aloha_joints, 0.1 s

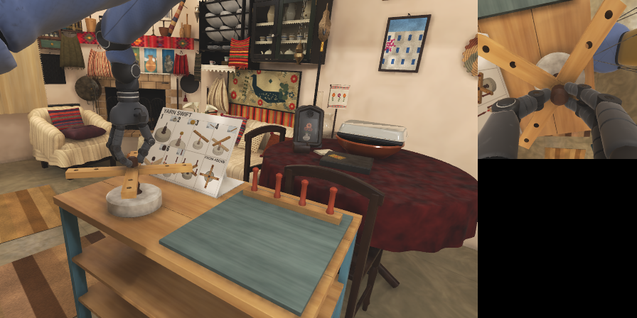R joints 120 1 -109 113 -62 20 24, 559 186 162, 1 0 -100, -100 3 -1, 22, tips 0 -22 176, 15 22 177, -15 24 177. Torso joints 633. Base. Camera 188 -627 446, 69 66 -31, 70 -71 5
[2.101, 0.020, -1.900, 1.976, -1.082, 0.357, 0.411, 0.14, 0.000, -0.022, 0.176, 0.015, 0.022, 0.177, -0.015, 0.024, 0.177, 0.633, 0.000, 0.000, 0.000]

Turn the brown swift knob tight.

[2.067, 0.029, -1.863, 1.970, -1.134, 0.346, 0.826, 0.05, 0.000, 0.004, 0.164, 0.015, 0.001, 0.169, -0.015, 0.002, 0.170, 0.633, 0.000, 0.000, 0.000]
